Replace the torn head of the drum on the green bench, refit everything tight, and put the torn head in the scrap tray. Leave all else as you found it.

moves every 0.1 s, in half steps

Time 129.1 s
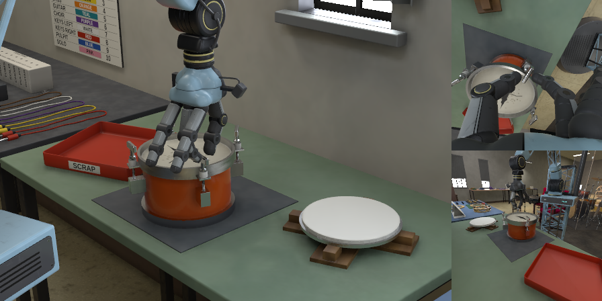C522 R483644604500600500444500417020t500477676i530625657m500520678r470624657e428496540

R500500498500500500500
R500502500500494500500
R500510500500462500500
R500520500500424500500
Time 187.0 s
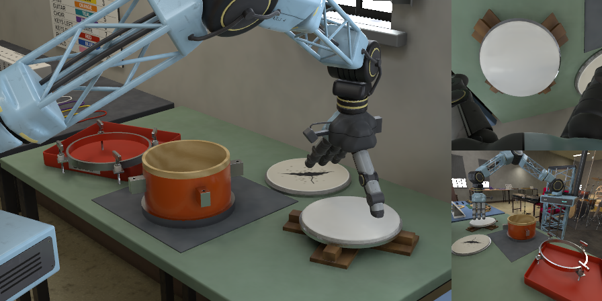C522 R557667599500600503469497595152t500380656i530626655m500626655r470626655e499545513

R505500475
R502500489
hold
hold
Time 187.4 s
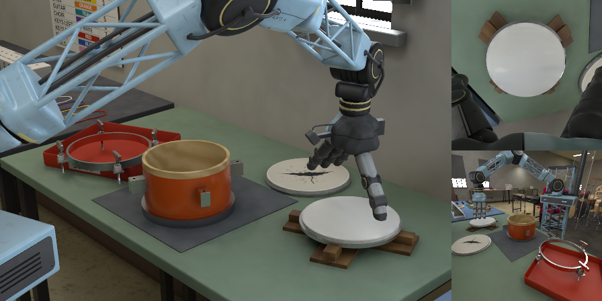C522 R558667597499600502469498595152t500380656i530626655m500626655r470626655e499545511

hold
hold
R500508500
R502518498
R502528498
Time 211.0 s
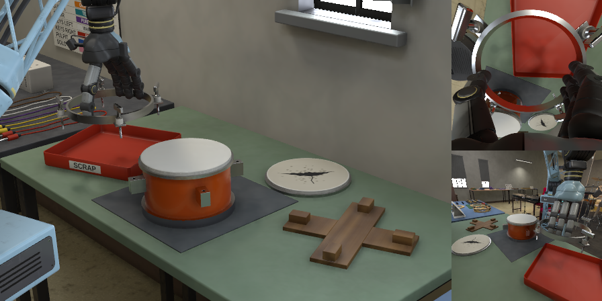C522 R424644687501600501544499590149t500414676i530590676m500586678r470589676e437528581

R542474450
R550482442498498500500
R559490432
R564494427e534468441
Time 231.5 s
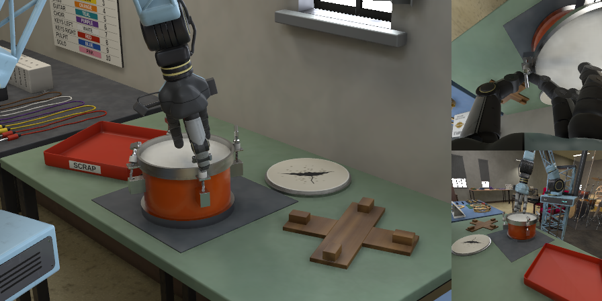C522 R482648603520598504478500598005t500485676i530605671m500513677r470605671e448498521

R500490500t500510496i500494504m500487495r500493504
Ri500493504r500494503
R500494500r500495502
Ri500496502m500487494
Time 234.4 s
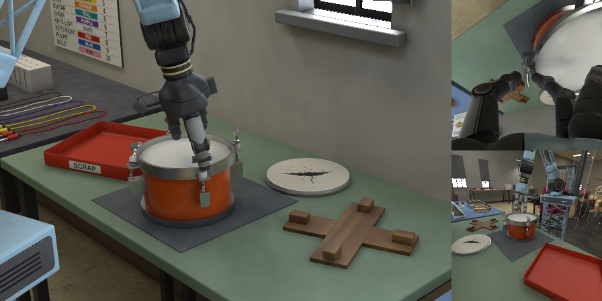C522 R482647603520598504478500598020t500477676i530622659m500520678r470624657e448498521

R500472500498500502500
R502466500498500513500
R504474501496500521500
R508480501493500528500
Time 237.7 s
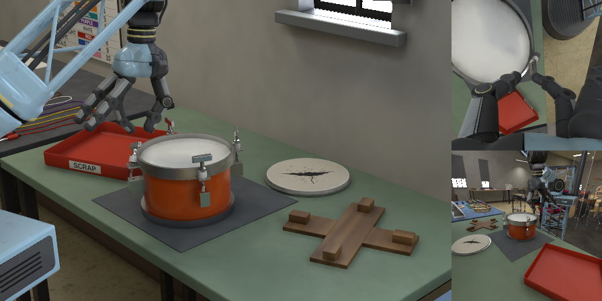C522 R448639631490598486414484452020t500477676i530622659m500520678r470625657e481529535

R502508502471504518500
R503508504471502518500
R505510503471504518500
R502510502472502515500
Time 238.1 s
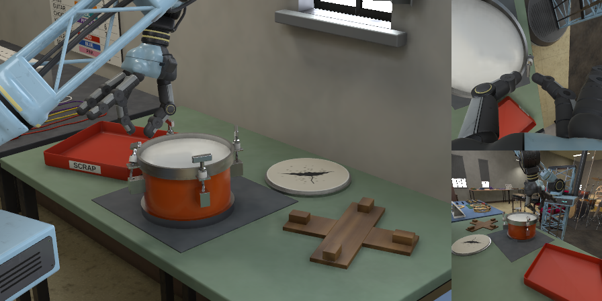C522 R449641631479593469416467457020t500477676i530622659m500520678r470625657e484539545

R500514498481502510500
R495516495e508524513
R494518491
R496518491500500500500
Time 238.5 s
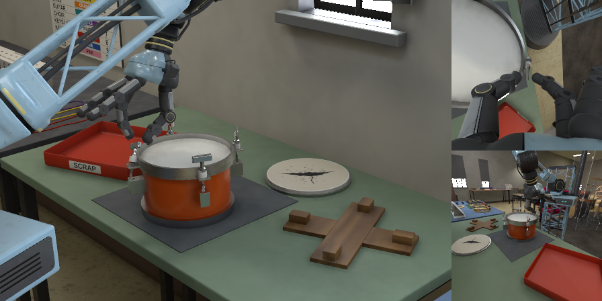C522 R448644630475589462417460461020t500477676i530622659m500520678r470625657e486545548

R495520493
R494520491
R494518491
R497516492
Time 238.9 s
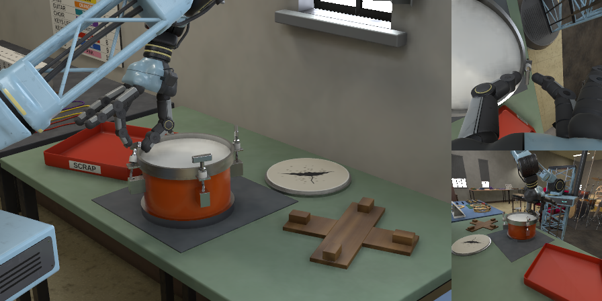C522 R447648628475589462417460461020t500477676i530622659m500520678r470625657e486546548

R497510496
hold
hold
Rt500503500i500502498m500499500
R500500498t500506500m500495500
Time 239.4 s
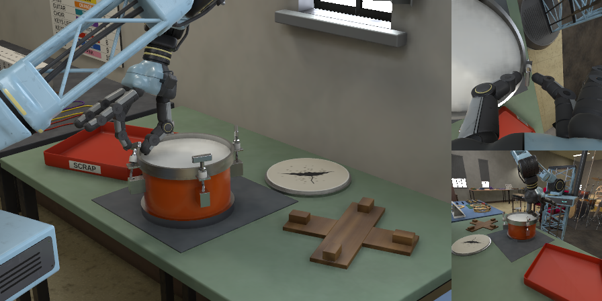C522 R447649628475589462417460461018t500478676i530622659m500520678r470625657e487546548

hold
Rt500506500i500503497m500495500
Rt500506500m500495500
Rt500506500m500495500
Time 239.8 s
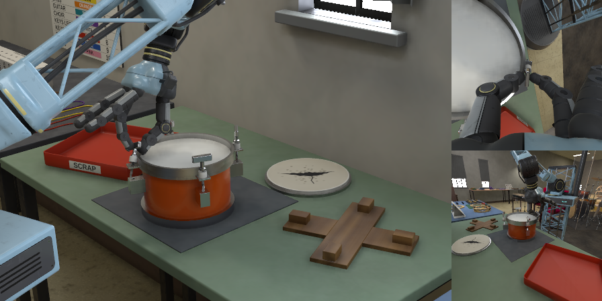C522 R447649628475589462417460461007t500485676i530621660m500515678r470625657e487546548

Rt500506500m500499500
Rt500503498i500503497m500496498r500499501
Rt500505497i500501499m500490495r500495504
Rt500508496i500496503m500483493r500493506
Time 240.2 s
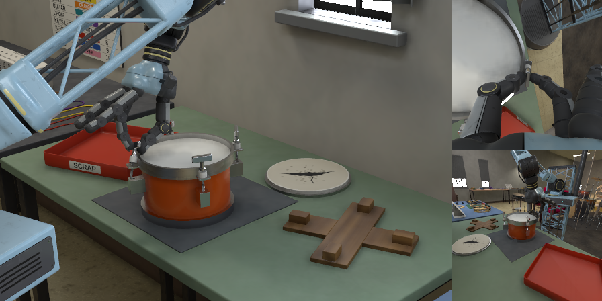C522 R447649628475589462417460461004t500487676i530620662m500514678r470622659e487546548

Rt500508496i500493505r500492506
Rt500509496i500493505r500492506
Ri500496503r500492506
Ri500499500r500492505
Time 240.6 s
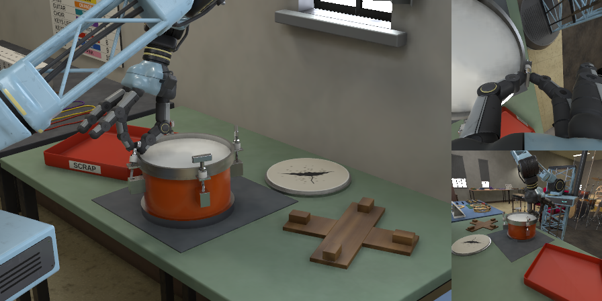C522 R447649628475589462417460461003t500487676i530607671m500514678r470613666e487546548

Ri500501499r500492505
Ri500501499r500492505
R500498502r500492505
R501494506r500492504
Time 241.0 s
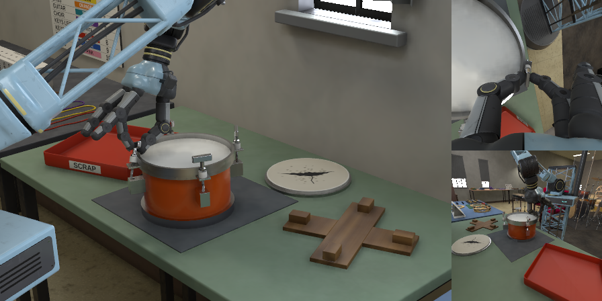C522 R447649628475589462417460461003t500487676i530604673m500514678r470603672e487546548

R501492504504500499500r500492504
R499492496511500496500r500493504
R498492488519500494500
R498492488521500494500
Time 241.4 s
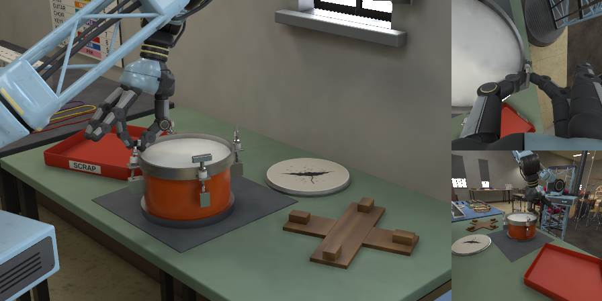C522 R447647627477593470416466458003t500487676i530603673m500514678r470596676e486542544

R496494491522500496500
R496496491522500496500
R498494488522500496500
R495494487522500496500
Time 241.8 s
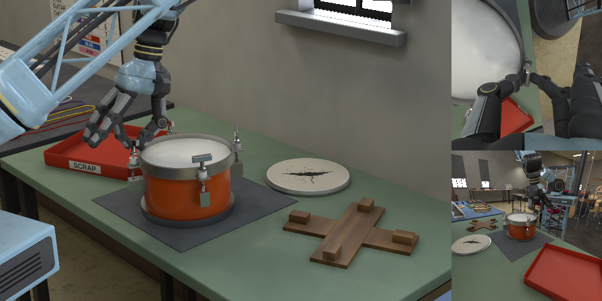C522 R446646626480597484415475454003t500487676i530603673m500514678r470595676e486536535

R496496489521500494500
R496496489521500494500e501476449
R498496488522500496500e501478449
R498496488522500496500e499478449
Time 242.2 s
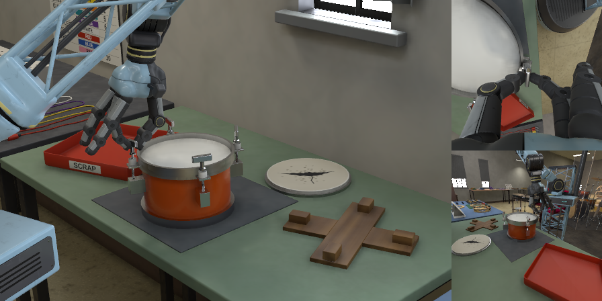C522 R445646624484599496414484451003t500487676i530603673m500514678r470595676e486531525

R497496486522500496500e493474450
R495498487522500496500e491474453
R498500488522500496500e489474453
R498500488521500494500e488476455
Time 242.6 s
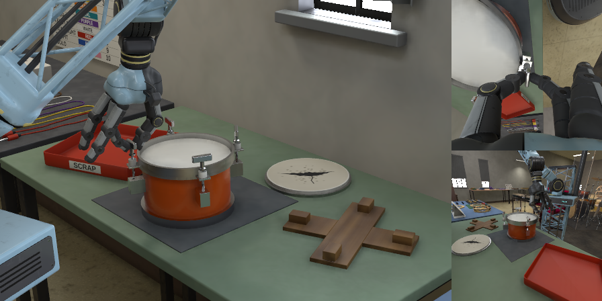C522 R445646622488598513414496449003t500487676i530603673m500514678r470595676e484525515

R496498491515500495500e490482465
R497498494508500499500e494490481
hold
hold
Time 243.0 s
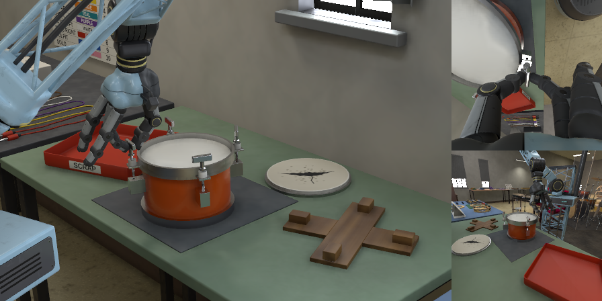C522 R444646621489598518414500449003t500487676i530603673m500514678r470595676e482523511

hold
R501502496t500508497m500487495
R503506493t500506498m500489496
R502506491t500505498m500490496
R503506493m500491497
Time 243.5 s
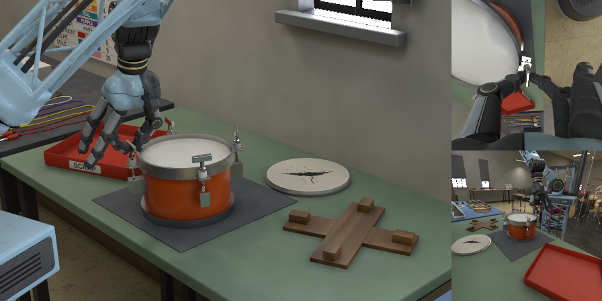C522 R445646620489598518414500449004t500487676i530603673m500514678r470595676e483523510

R500504498t500504498m500492497r500500499
R498504502i500506496r500502499
R495502507i500507496m500493497r500504498
R495502507i500507495r500505498
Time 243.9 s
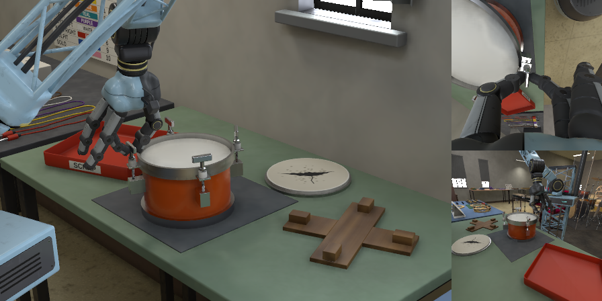C522 R445647620489598518414500449004t500486676i530605672m500513678r470597675e483523511

R495502505i500506496m500494498r500505498
R495502507m500495498r500504498
R494502509i500500499r500503498
R494502509i500502499r500503498
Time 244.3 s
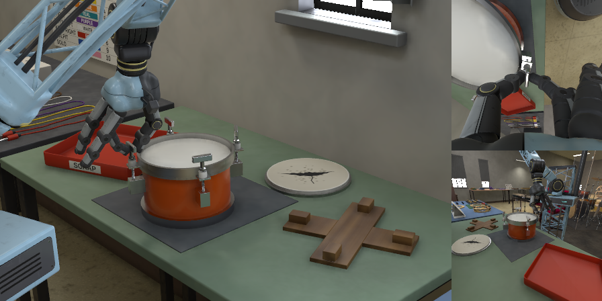C522 R444647621489598518414500449004t500486676i530611668m500513677r470601673e483523512

R497502505
R498502500t500504499i500497501
R501502496i500498501
R501502494502504500500
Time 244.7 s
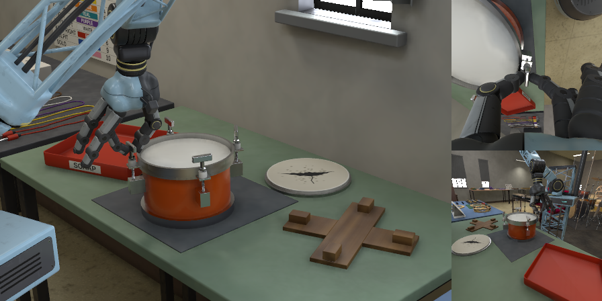C522 R444647621489598518414500449004t500485676i530609669m500513677r470603672e483523513

R501502494500528500500i500496502r500501499
R499502496500556500500
R495500497500576500500
R496500499500582500500e400422533
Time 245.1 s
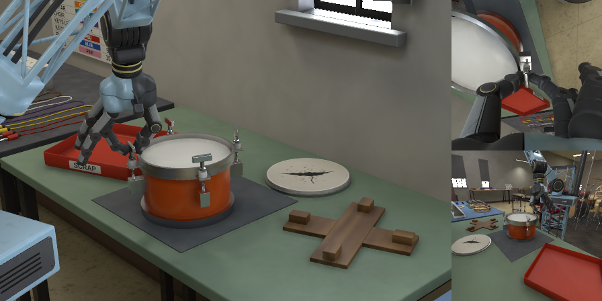C522 R444648621495598521402500479005t500485676i530605671m500513677r470604671e472514515

R496500499500584500500
R496500499500584500500e400440543
R496500499500584498500
R496500501500584498500
